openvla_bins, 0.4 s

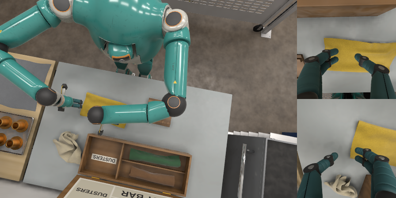R -401 30 883, 0 16 99, 100 2 0, 42, tips 0 -30 146, 12 29 147, -12 29 147. L -203 104 875, -1 17 98, -96 -27 4, 40, tips 0 29 146, 12 -28 147, -12 -28 147. Base. Camera 1804, 0 -17 -99

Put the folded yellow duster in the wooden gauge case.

148 105 133 128 130 143 84 128 128 128 128 128 128 128 128 128 114 126 130 128 128 130 81 128 128 128 128 128 128 128 128 128 128 128 128
